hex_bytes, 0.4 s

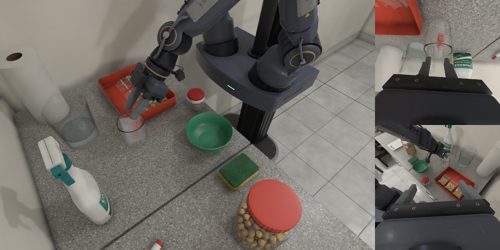R -64 245 790, -9 58 -81, -99 -2 10, 110. L -165 449 432, -58 74 -34, 51 0 -86, 33. Camera 579, -2 77 64, 100 2 0

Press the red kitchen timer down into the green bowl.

80080080080080080000080A7FD77E800800800B2A
